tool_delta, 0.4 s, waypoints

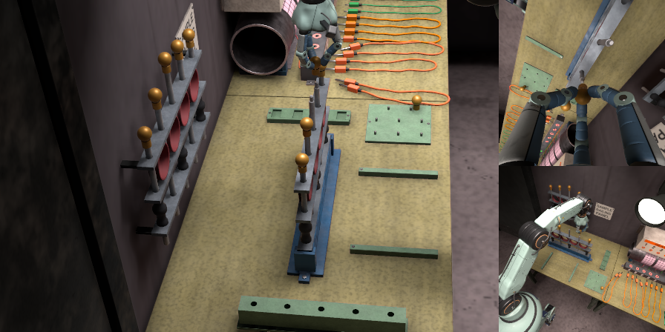R 66 962 1551, 0 100 0, -98 0 18, 18, tips 0 -15 146, 15 10 146, -16 9 146. Base. Camera 1319, -5 63 78, 100 8 0

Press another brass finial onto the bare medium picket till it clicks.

R500499506500500500486t500524486i472483479m530483478 B500500500
